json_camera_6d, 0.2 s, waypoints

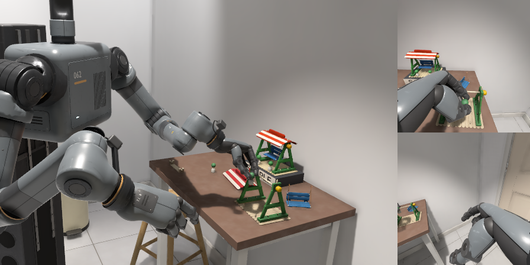R -55 175 747, 17 57 81, 95 13 -29, 50, tips 17 1 124, 28 92 125, 6 44 75, -13 40 67. L 160 124 1137, 40 89 -21, -74 18 -65, 9, tips 17 -32 123, 24 -57 125, 6 -58 125, -13 -42 58. Base. Camera 579, 5 -96 -29
{"right": {"position": [-0.055, 0.175, 0.747], "rotation": [0.271, -0.815, 0.513, 0.947, 0.131, -0.293], "gripper": 0.050, "thumb": [0.017, 0.001, 0.124], "index": [0.028, 0.092, 0.125], "middle": [0.006, 0.044, 0.075], "ring": [-0.013, 0.040, 0.067]}, "left": {"position": [0.160, 0.124, 1.137], "rotation": [0.541, -0.419, -0.729, -0.738, 0.180, -0.651], "gripper": 0.009, "thumb": [0.017, -0.032, 0.123], "index": [0.024, -0.057, 0.125], "middle": [0.006, -0.058, 0.125], "ring": [-0.013, -0.042, 0.058]}, "base": [0.000, 0.000, 0.000]}

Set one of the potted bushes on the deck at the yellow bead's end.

{"right": {"position": [-0.056, 0.175, 0.747], "rotation": [0.258, -0.817, 0.515, 0.950, 0.118, -0.289], "gripper": 0.049, "thumb": [0.017, 0.001, 0.123], "index": [0.028, 0.092, 0.126], "middle": [0.006, 0.044, 0.075], "ring": [-0.013, 0.040, 0.067]}, "left": {"position": [0.169, 0.201, 1.138], "rotation": [0.553, -0.464, -0.693, -0.723, 0.147, -0.675], "gripper": 0.000, "thumb": [0.018, -0.039, 0.122], "index": [0.024, -0.052, 0.123], "middle": [0.006, -0.056, 0.124], "ring": [-0.013, -0.042, 0.060]}, "base": [0.000, 0.000, 0.000]}
